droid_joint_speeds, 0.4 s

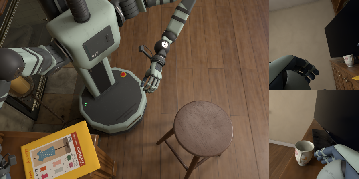R joints 153 15 -69 106 -51 5 35, 449 -549 999, 57 30 -77, 51 -86 4, 81, tips 13 -11 103, 18 89 104, 3 90 105, -10 90 102. L joints 113 55 30 141 -40 13 -72, 383 22 922, 7 -86 -51, -76 29 -58, 33, tips 13 -17 104, 18 -62 105, 3 -63 105, -10 -63 102. Torso joints 606. Camera 716 -238 1768, -37 24 -90, 66 74 -8

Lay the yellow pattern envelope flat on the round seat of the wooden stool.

[0.00, 0.01, 0.00, -0.02, -0.01, -0.02, -0.01, 0.00, 0.000, 0.000, 0.000, 0.000, 0.000, 0.000, 0.000, 0.000, 0.000, 0.000, 0.000, 0.000, -0.51, -0.74, 0.34, -0.06, -0.27, 0.37, -0.85, 0.59, 0.000, 0.000, 0.000, 0.000, 0.000, 0.000, 0.000, 0.000, 0.000, 0.000, 0.000, 0.000, 0.000]
